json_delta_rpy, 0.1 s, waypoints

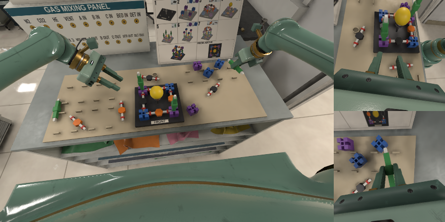R 557 -379 959, 39 9 -92, 24 -97 1, 21. L 475 145 996, -12 -66 -74, -98 19 -1, 37. Base. Camera 120 -7 1388, 47 -5 -88, -11 -99 0

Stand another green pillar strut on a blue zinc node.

{"right": {"position": {"x": -5.5, "y": 12.9, "z": 7.0}, "rotation": {"roll": -1.2, "pitch": 3.8, "yaw": -4.7}, "grip": 0.00}, "left": {"position": {"x": -5.3, "y": 10.5, "z": 0.7}, "rotation": {"roll": 5.1, "pitch": -0.6, "yaw": -3.4}}, "base": {"forward": 0.1, "left": -0.2, "turn_left": 0.0}}
